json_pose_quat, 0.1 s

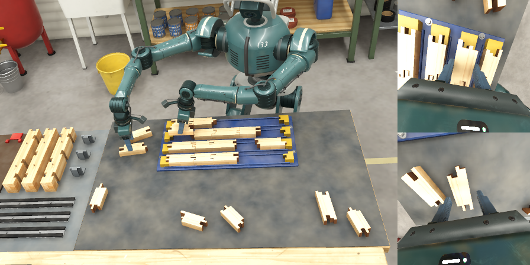R 573 -381 61, 1 0 -100, 88 48 1, 59. L 433 -204 77, 10 -27 -96, -93 -37 1, 43. Base. Camera 1599 592 1332, -63 -38 -68, -42 90 -12
{"right": {"position": [0.573, -0.381, 0.061], "rotation": [0.003, 0.509, 0.861, 0.003], "gripper": 0.059}, "left": {"position": [0.433, -0.204, 0.077], "rotation": [0.084, 0.820, -0.555, 0.117], "gripper": 0.043}, "base": [0.000, 0.000, 0.000]}

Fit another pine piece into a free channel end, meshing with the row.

{"left": {"position": [0.434, -0.203, 0.075], "gripper": 0.034}}
